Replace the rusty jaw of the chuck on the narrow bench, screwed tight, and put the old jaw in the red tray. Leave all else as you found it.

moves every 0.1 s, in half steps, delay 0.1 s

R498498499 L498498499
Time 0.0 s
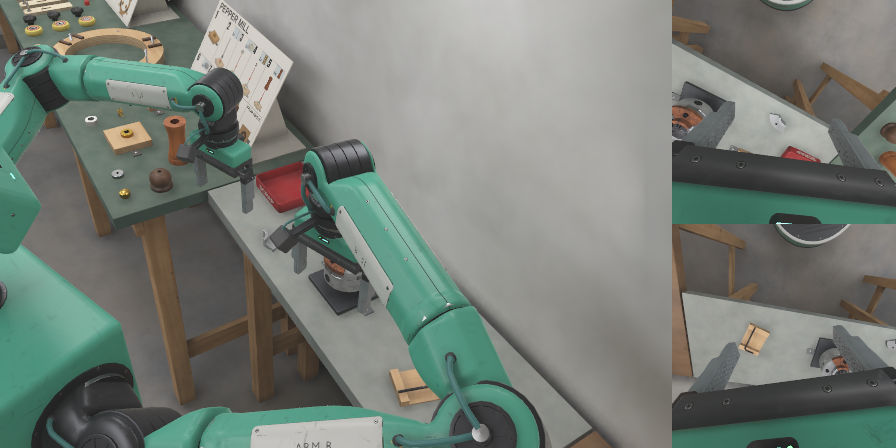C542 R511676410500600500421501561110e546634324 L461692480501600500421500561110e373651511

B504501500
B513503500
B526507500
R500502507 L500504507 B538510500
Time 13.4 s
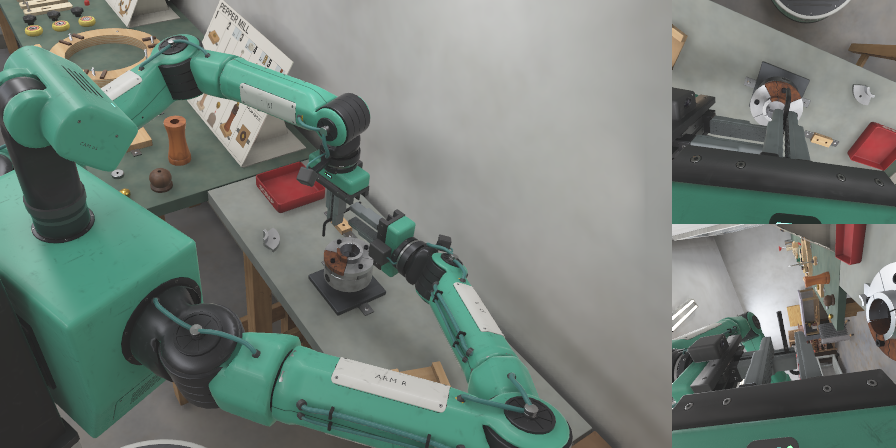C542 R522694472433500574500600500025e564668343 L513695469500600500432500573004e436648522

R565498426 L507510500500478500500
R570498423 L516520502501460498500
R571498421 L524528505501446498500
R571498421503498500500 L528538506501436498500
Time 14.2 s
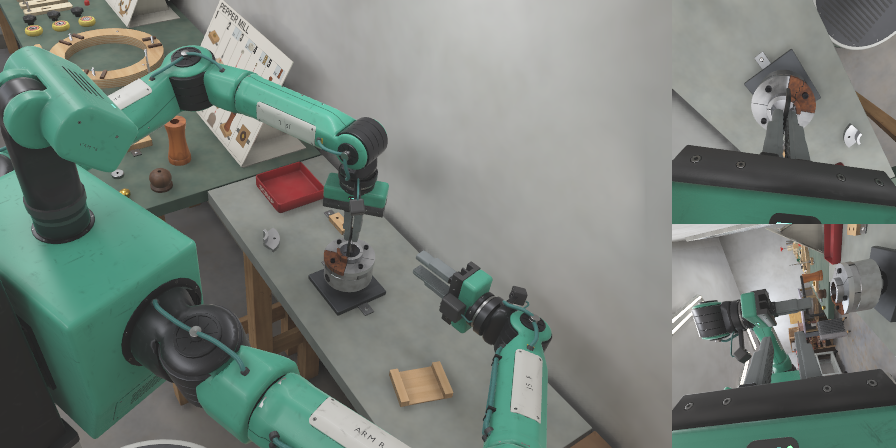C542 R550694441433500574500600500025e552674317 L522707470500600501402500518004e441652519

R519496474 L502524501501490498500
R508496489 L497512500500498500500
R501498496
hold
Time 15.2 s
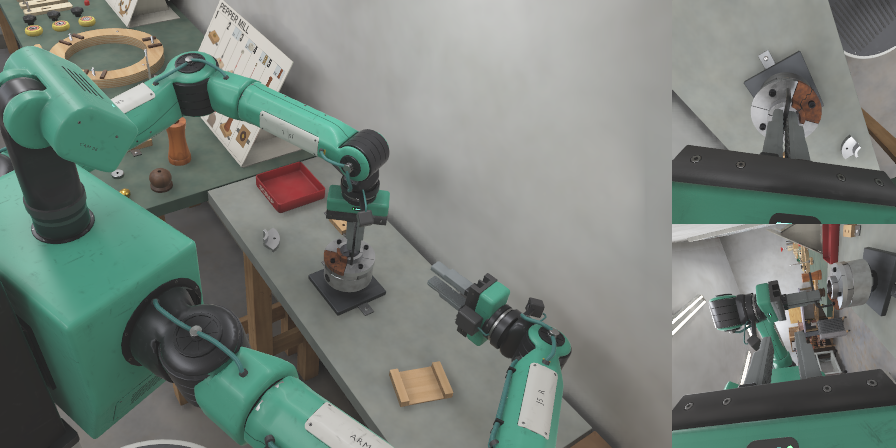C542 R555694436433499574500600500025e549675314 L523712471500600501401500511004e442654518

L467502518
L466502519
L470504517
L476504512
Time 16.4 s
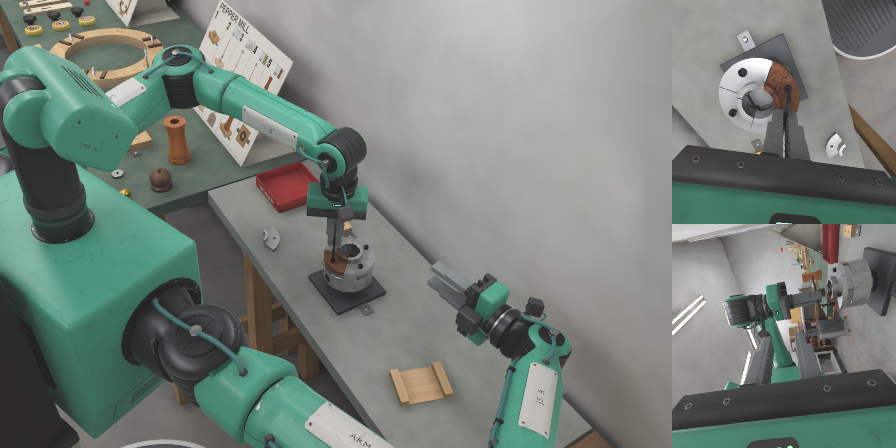C542 R555694436433500574500600500025e549675314 L514715476501600501400501501004e434655526

L491500498500474500500
L496498499500490500500
L498498499500506500500
L500500500500512500500
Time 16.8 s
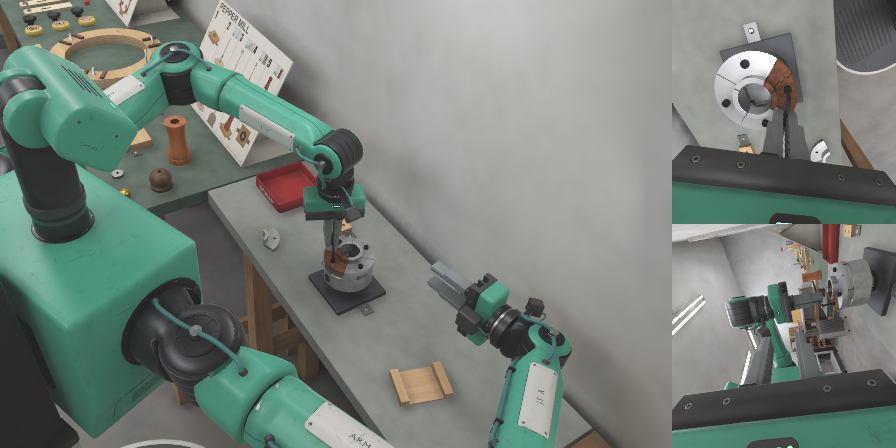C542 R554694436433499574500600500025e549675314 L512716476501600501401501486004e434654526

L500500500498512499500
hold
L497498500500502500500
hold
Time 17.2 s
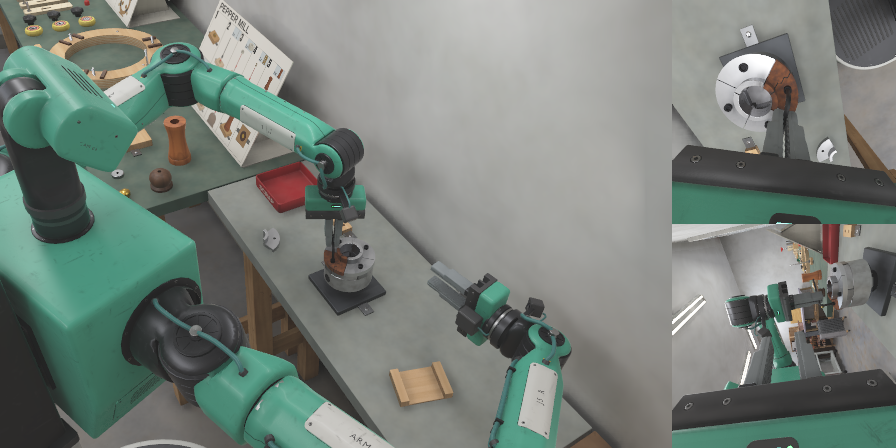C542 R555694436433500574500600500025e549675314 L513716476501600501400501493004e434654526

hold
L496502502486500499500
L496504505474500498516
L496502505478500499500
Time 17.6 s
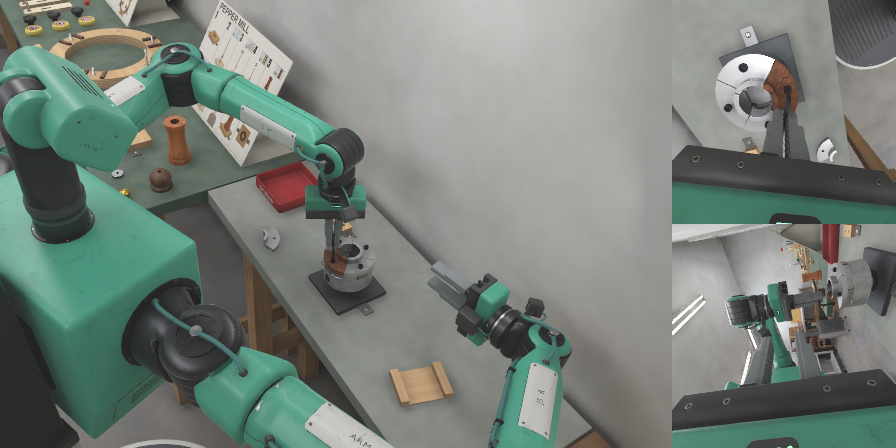C542 R555694436433499574500600500025e549675314 L513716477501600498400500493004e433655527

hold
hold
L497498498501500498540
L491498506501500498540
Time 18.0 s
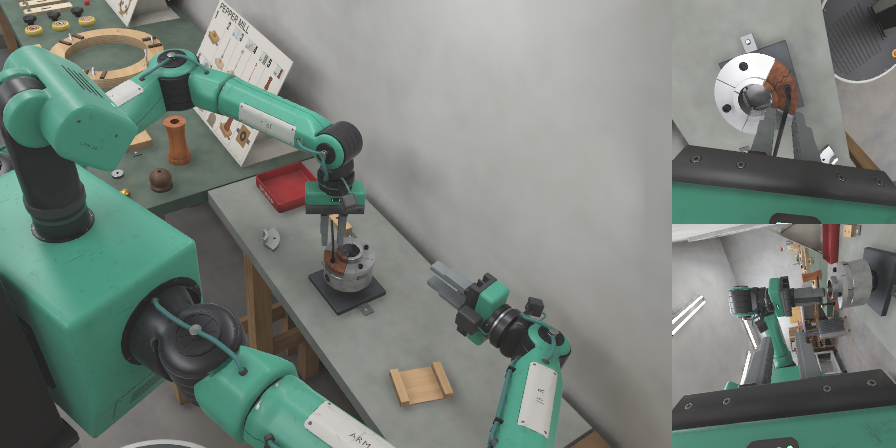C542 R554694436433499574500600500025e549675314 L513717477501599488400500493020e431659530

L479500514500500500534
L460502520502500501500
L442504517504500501500
L427502501507502500500
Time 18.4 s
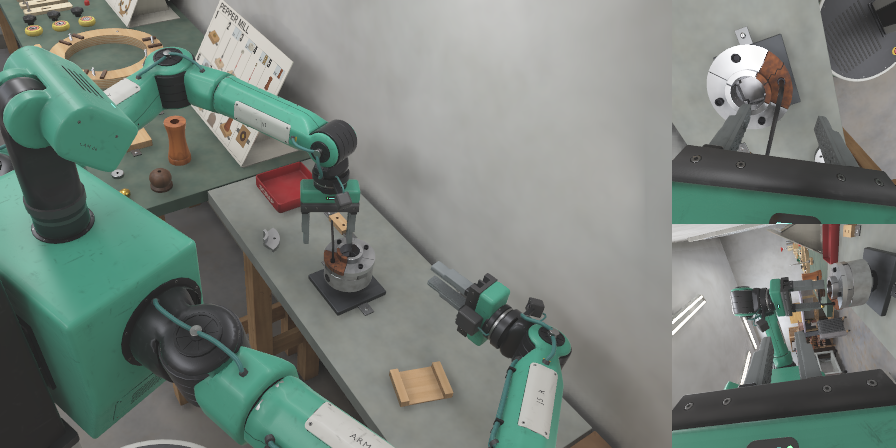C542 R555694436433499574500600500025e549675314 L509717480501599489400500493075e427659532

L421500479512502501500
L433498453514504501500
L455498434512504501500
L489498422507506500500
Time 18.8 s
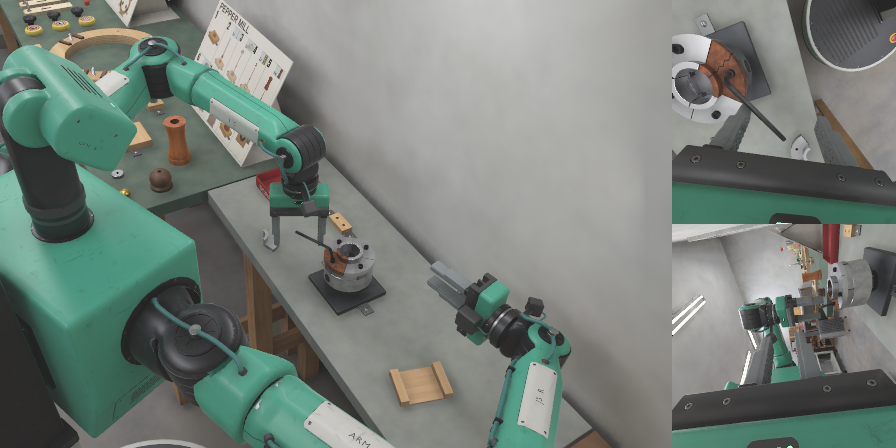C542 R554694436433500574500600500025e549675314 L495718476501600497400501495075e421656536

L519498424503508502500
L549498441502508501500e567498450
L568498469500508500500e560504453
L574498505498510499500e544510465
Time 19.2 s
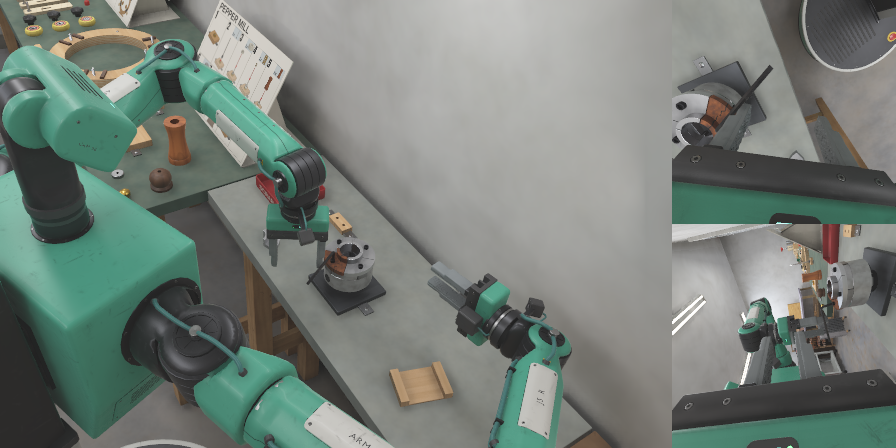C542 R555694436433499574500600500025e549675314 L498718462500600500400500499075e432654527

L566498535498512499500e523512482
L545498563498512499500
L519498579500512497500
L483498580501512498500
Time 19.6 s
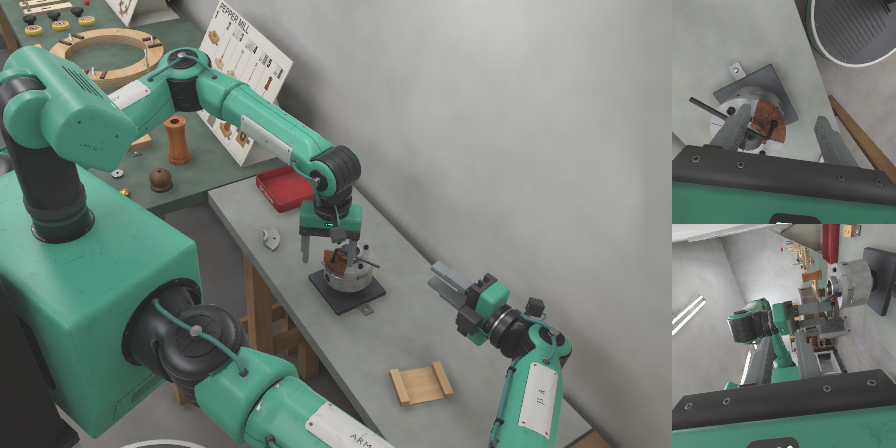C542 R555694436433499574500600500025e549674314 L512717467500600500400500507075e437655524

L456496569501512498500
L433496543500514500500
L420498513500514500500
L424498475500516500500
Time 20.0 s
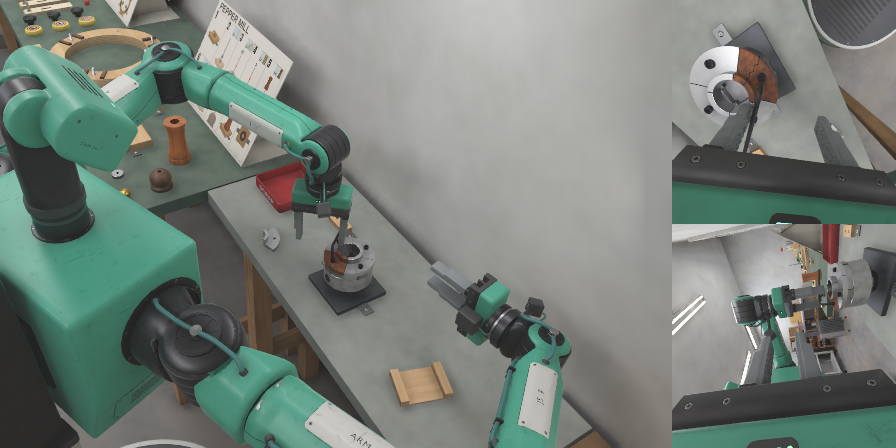C542 R554694436433500574500600500025e549675314 L505717481500600500401501516075e427656532

L441498449500516500500
L477498428500518500500
L512498424499518502500
L547498440499518502500
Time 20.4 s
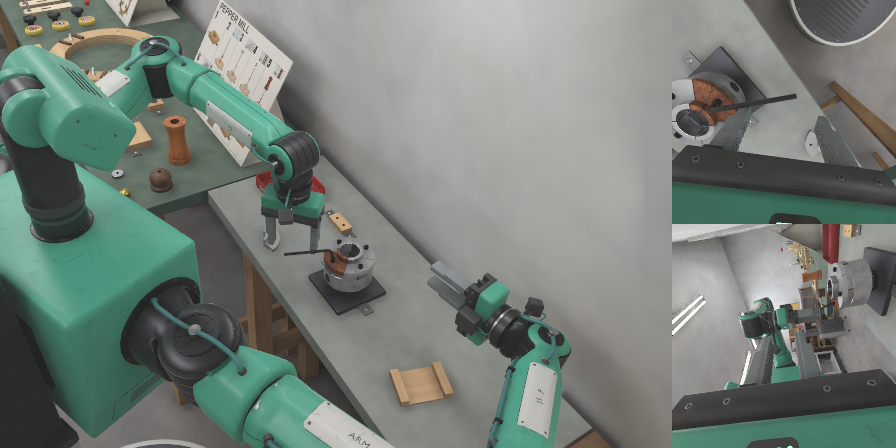C542 R554694436433500574500600500025e549675314 L494717472501600500404501528075e424655534

L568498466500516500500
L574498501500516500500
L569498531500516500500
L550498560498518499500e505506496
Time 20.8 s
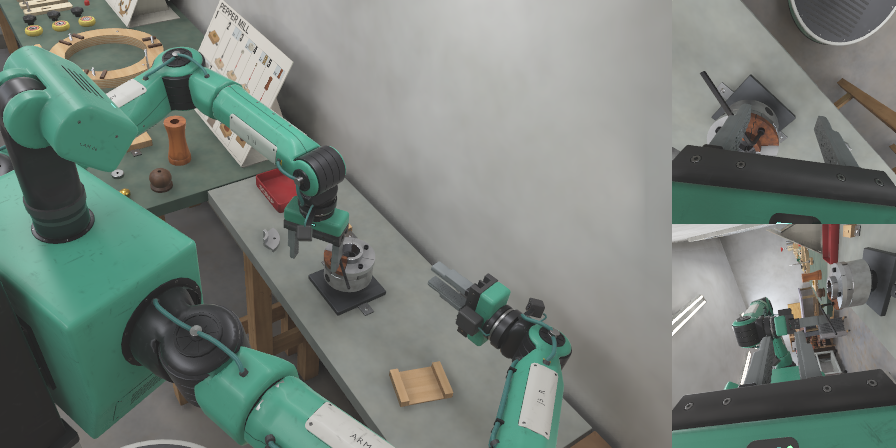C542 R555694436433499574500600500025e549675314 L506717465500600500408500540075e435657526

L525498576500518497500
L492496581501516498500
L465498574501516498500
L437498551500518500500
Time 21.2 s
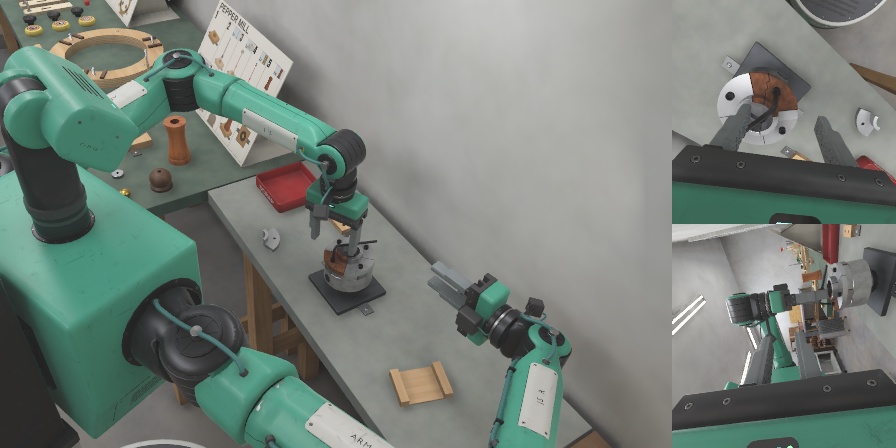C542 R555694436433500574500600500025e549675314 L513717479500600500414500551075e433658528

L422498521500518500500
L423498483500518500500
L440496450500518500500
L474496428500518500500
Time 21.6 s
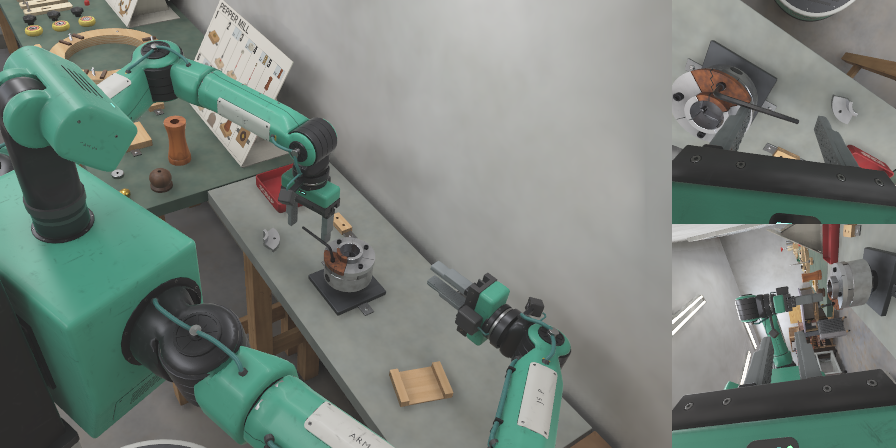C542 R554694436433500574500600500025e549675314 L499717484501600500421501562075e421658536

L509498422500518500500
L543500435500516500500
L565498459500516500500
L575498493500514500500
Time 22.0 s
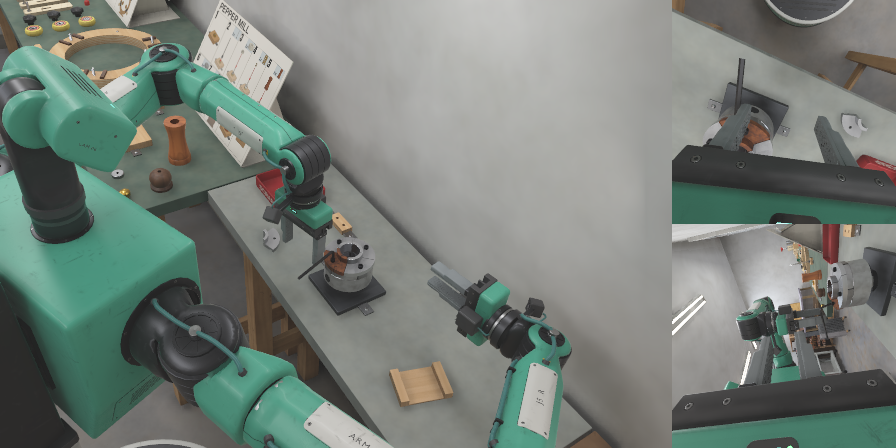C542 R555694436433499574500600500025e549675314 L500717470501600500430500571075e429658531

L572498524500514500500
L557498555500514500500
L533498572498514499500
L500498580500512497500
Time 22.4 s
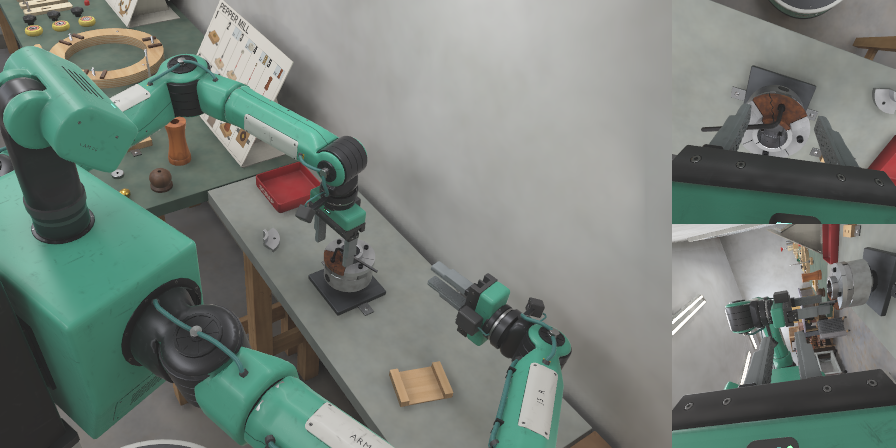C542 R555694436433499574500600500025e549675314 L515717473499600500437500578075e437659525

L469498574501512498500
L440498550501512498500e445494541
L422498521500510500500
L422496484500510500500
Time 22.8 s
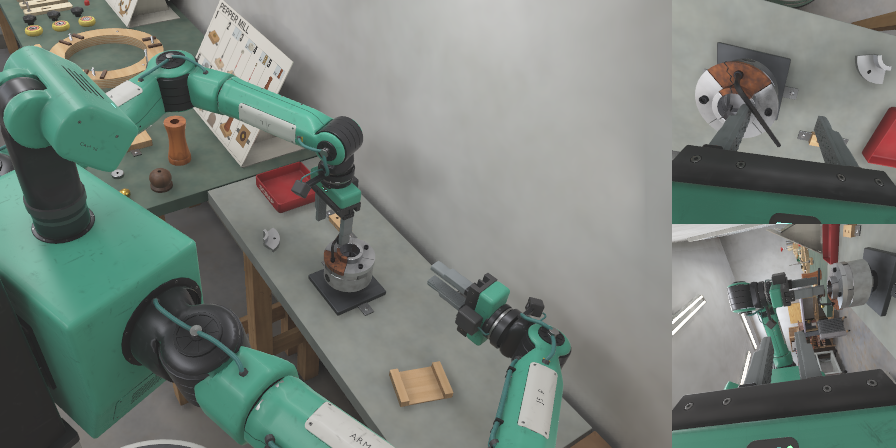C542 R555694436433500574500600500025e549675314 L511717488500600500445500583075e428660532

L436496452500510500500
L467496428500508503500
L495498419499508504500
L527496423496506509500
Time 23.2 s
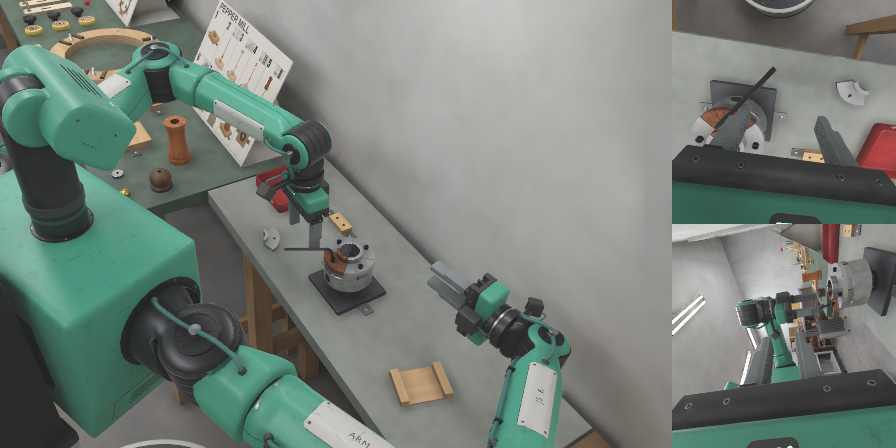C542 R554694436433500574500600500025e549674314 L498716480500600500450500587075e423659535

L549496437493504512500
L568494463492504511500
L573494489492504511500
L565496516494502508500
